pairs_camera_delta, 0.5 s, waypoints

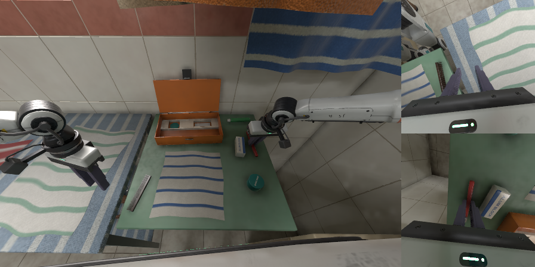R 245 42 629, -1 43 90, -100 4 -3, 12. L -342 167 445, -4 77 63, -97 -19 16, 44. Base. Head -4 49. Camera 519, 0 -66 -75

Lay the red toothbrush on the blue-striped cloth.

R: position x=-8 y=-36 z=-46 rotation rx=+0.1 ry=+1.3 rz=+1.5 grip=-3 | L: position x=+0 y=+0 z=+0 | base forward=+0 left=+0 turn_left=+0.0
